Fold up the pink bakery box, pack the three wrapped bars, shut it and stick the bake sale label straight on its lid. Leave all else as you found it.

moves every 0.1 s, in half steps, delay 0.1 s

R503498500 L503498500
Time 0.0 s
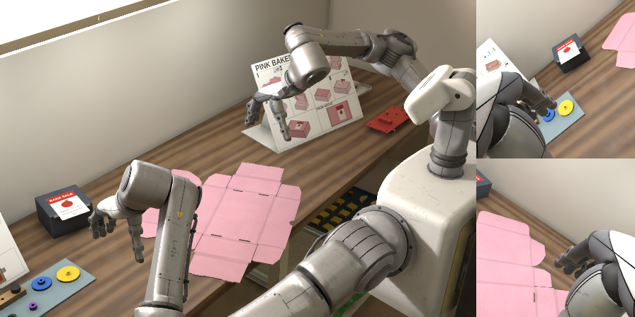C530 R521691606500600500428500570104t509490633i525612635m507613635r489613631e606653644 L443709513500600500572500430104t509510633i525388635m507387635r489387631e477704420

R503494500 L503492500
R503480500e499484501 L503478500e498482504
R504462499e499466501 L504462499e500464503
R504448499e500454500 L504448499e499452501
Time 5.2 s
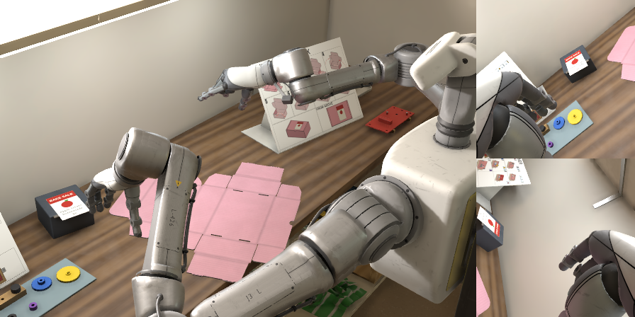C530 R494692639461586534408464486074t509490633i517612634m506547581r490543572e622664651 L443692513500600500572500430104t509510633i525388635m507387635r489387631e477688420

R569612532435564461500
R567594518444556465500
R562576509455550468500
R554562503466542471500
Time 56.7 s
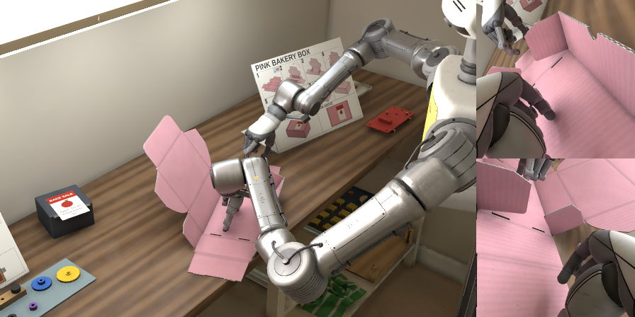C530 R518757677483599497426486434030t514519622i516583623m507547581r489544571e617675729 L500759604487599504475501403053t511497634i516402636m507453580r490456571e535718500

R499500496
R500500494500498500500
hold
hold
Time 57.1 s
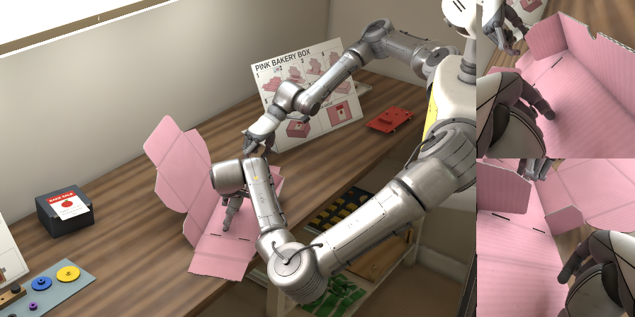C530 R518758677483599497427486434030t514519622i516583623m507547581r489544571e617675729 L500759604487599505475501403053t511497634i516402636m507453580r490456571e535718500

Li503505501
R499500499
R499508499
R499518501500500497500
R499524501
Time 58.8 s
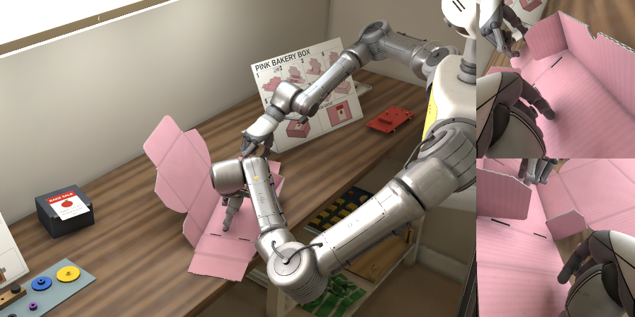C530 R517756674485599497427487433033t514516623i516583623m507547581r489544571e615676728 L500759604487599504475501403053t511497634i516402635m507453580r490456571e535718500

R492430461
R487426450500502500500t501507499
R483426437t501507499
R480434424
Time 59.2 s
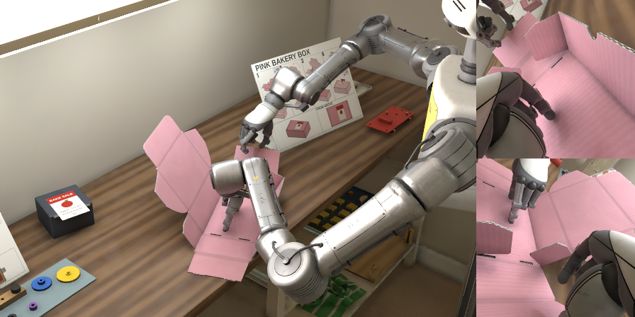C530 R515741666484599497426487434031t514517622i516583623m507547581r489544571e613671729 L500759604487599505475501403053t511497634i516402636m507453580r490456571e535718500

R477442415t501506499
R476454408
R478470407
R478486410t500502500e434524465
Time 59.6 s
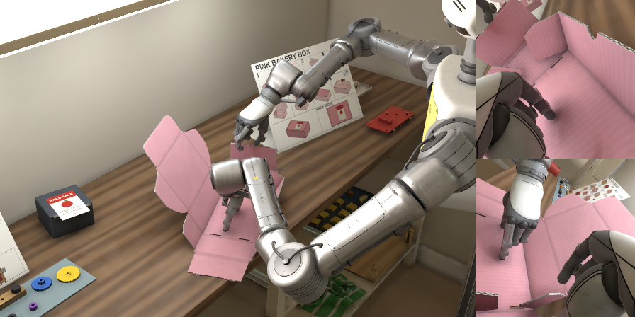C530 R511730648485599498426487434027t515522622i516583623m507547581r489544571e604672725 L500759604487599505474501403053t511496634i516401636m507453580r490456571e535718500

R478498412
R480510421t500499500
R484520431
R490518453t500498500
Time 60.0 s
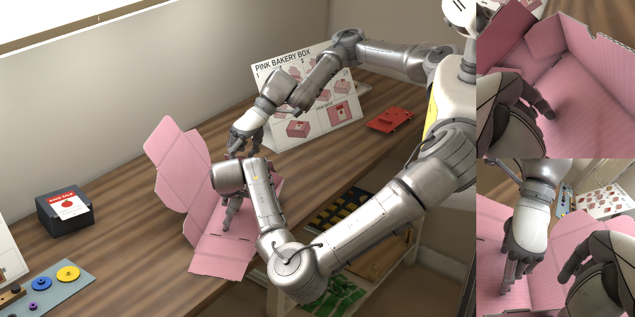C530 R507730631485599498426487434027t515522621i516583623m507547581r489544571e591678717 L500759604487599505474501403053t511496634i516401636m507453580r490456571e535718500

R496510477t500498501
Rt500498501 Lt500497501i503504500
R500502500t500498501
Rt500498501
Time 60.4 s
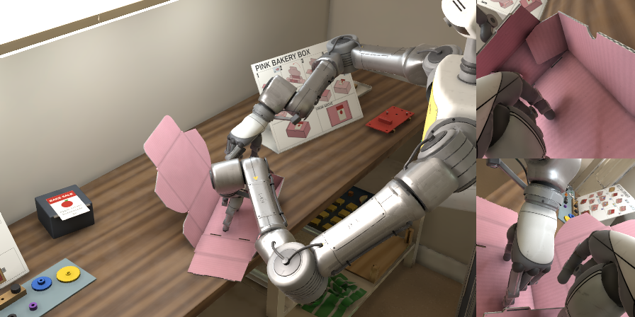C530 R506732626485599497426487434029t515520622i516583623m507547581r489544571e586682714 L500759604487599504475501403053t511496634i516401635m507453580r490456571e535718500

Rt500498501 Lt500498500
R499484496t499494505i500504504
R498462491t497488508i500505506
R498446491t497485509i500508509
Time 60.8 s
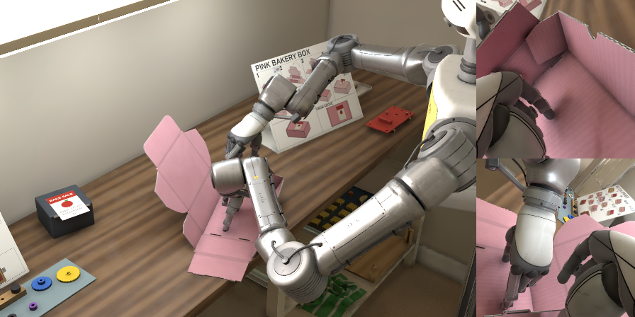C530 R505730626484599497426487434035t514515625i516585626m507547581r489544572e586682714 L500759604487599504475501403053t511496634i516401635m507453580r490456571e535718500

R499440499t497488506i500507507
R500456503t498492502i500509505 Li503504502
R501480501t499497500i500507502
R500496500t500501500i500504501 L503500497
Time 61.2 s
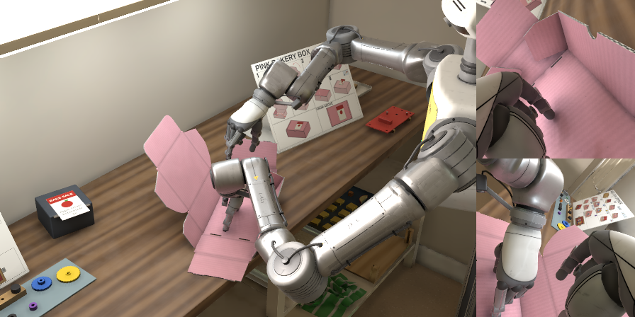C530 R505720625484599497426486434055t510500633i516596635m507547581r489544572e585675714 L500759604487599504475501403053t511496634i516401635m507453580r490456571e535718500

Rt500503501 L500464500493498501500i503505501
L499424501493496501500t500501500
L499396499497492500500i499499500
L500410479499482496500i498496499
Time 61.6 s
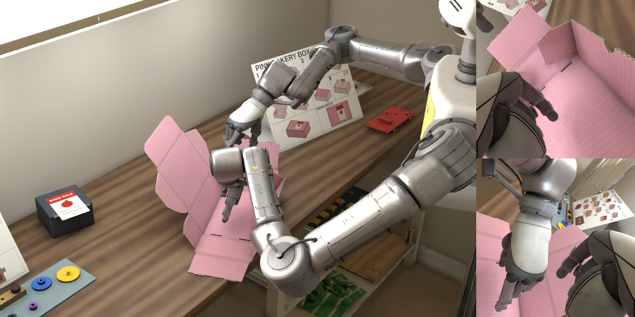C530 R505720626485599497426487434054t511502634i516599635m507547581r489544572e585674714 L500749604487599501477498403050t511495634i519406637m507453580r490456571e532714501

L497440457499470493500t500501500i497496499
L495470440500464492500
L495486437502462490500
R506510495502498496500 L496494439501462489500
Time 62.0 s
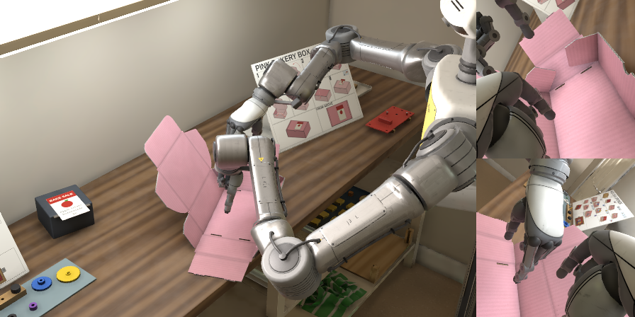C530 R505720626484599497426486434054t511503634i516599635m507547581r489544572e585674714 L499738595492600499498499400053t511496634i516402636m507453580r490456571e531710494

R513524491502496490500 L496494439501462489500
R518540487504496486500 L497496440502462490500
R519548485504496483500 L499496442500464492500
R519554485502496485500 L503500446500464492500
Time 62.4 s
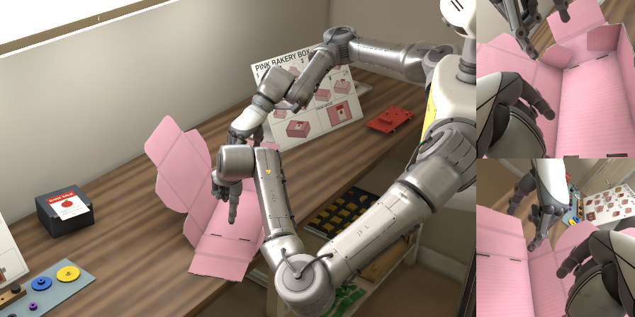C530 R508726624492600499427493432054t511503634i516599635m507547581r489544572e583675713 L498737582500600500526500403053t511496634i516402636m507453580r490456571e537711483

R516558488502496487500e485514486 L504504451502462493500
R512560492502498493500e491526487 L508510458502462493500
R507560496502498496500 L511514461502462493500
R504560499 L513516467502462496500
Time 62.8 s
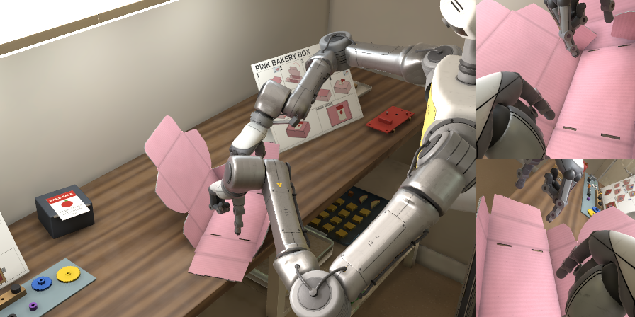C530 R511738621500600500428500430054t511503634i516599635m507547581r489544572e581679710 L499738572506600502552499414053t511496634i516402636m507453580r490456571e544714475

R503556500500500500500 L514520471503462497500e540538491
R503548500 L517522474503462497500
R503542500 L518526475501462499500
R503534500 L519526480501462499500
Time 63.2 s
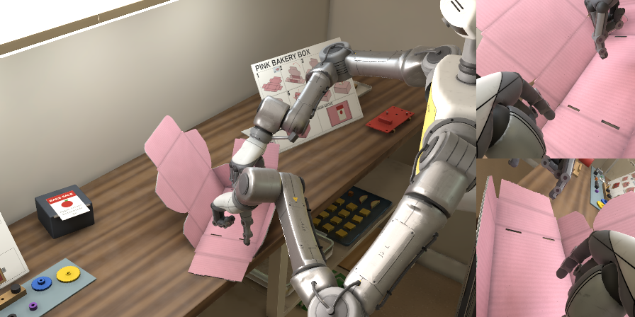C530 R511750621501600500429501430054t511503634i516599635m507547581r489544572e582687709 L502743566507600506574499432053t511496634i516402636m507453580r490456571e553721471

R503530500 L521528481501460499500
R503526500 L522526486501460499500
R501522501 L525528491500462500500
R501518501 L527530497499462501500
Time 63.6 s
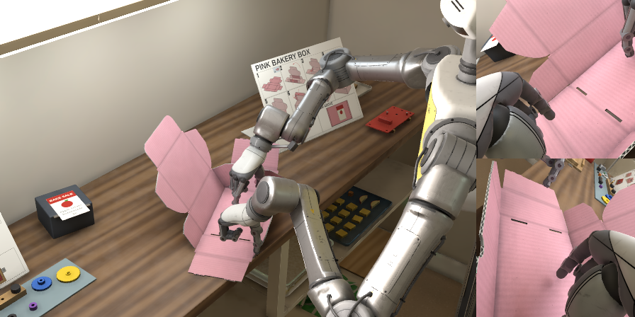C530 R511756621501600500429501430054t511503634i516599635m507547581r489544572e583691708 L506749562506599510590499456053t511496634i516402636m507453580r490456571e562730472

R503516500 L531530502499464501500
R503510500 L525520504499476501500
L511508503499490501500
L503502500500498500500
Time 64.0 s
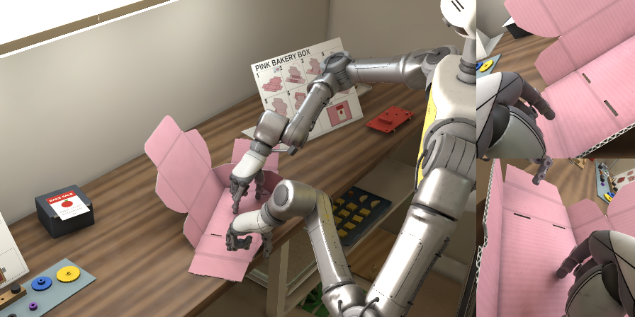C530 R511759621501600500429501430054t511503634i516599635m507547581r489544572e583694707 L511754563503599511597500477053t511496634i516402636m507453580r490456571e570738477

hold
hold
R503504500 L501498501
R503510500
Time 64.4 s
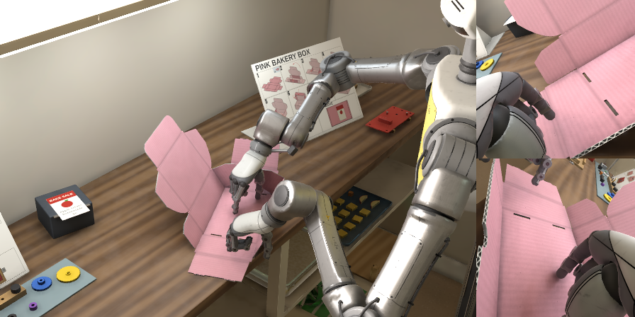C530 R511759621500600500429500430054t511503634i516598635m507547581r489544572e583694707 L511754562503599511597500477053t511496634i516402636m507453580r490456571e570739478

R503514500
R501518501
R501522501t500501500
hold
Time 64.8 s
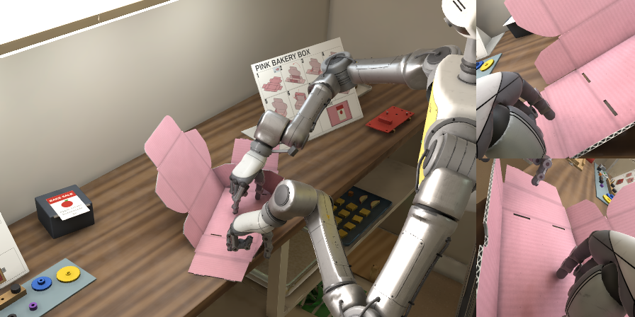C530 R511760621499600500429499430054t511502634i516598635m507547581r489544572e583694707 L511754563503599511597500477053t511496634i516402636m507453580r490456571e570739478

R503524503i501502501
R503526503t500503501
hold
Ri501503500 L500500500
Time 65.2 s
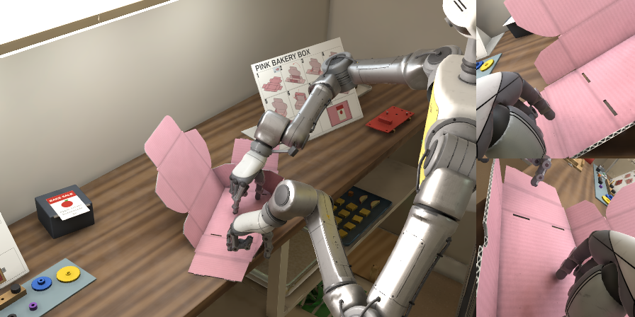C530 R511759621499600499429499430054t511502634i516597636m507547581r489544572e584695707 L511754563503599511597500477053t511496634i516402636m507453580r490456571e570739478

Rt500504501i500502500m500500499
Rt501510500i501495500m500500498r500500498
Rt501517500i501488500m500500496r500500497
Rt501524499i501481499r500500497 L496500520503500500500
Rt501521500i501483500m500500497r500500497 L492500545504500499500
Rt501514500i501488500m500500497r500500497 L469496549503500500500
